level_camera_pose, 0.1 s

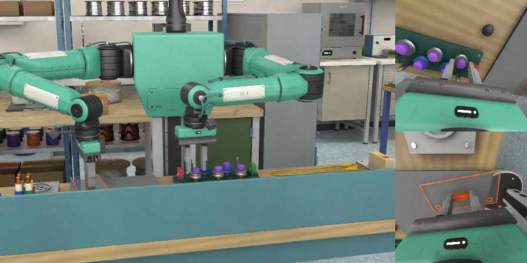R -308 471 1408, 0 100 0, -38 0 92, 39. L -6 439 1433, 1 100 0, -95 0 -30, 34. Base. Camera 500, 0 23 97, 100 0 0
R423618602500600500462500592039 L498610608501600500405500470034 B500500500

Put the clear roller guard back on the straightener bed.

R423617602500600500462500592029 L499609608501600500405501470034
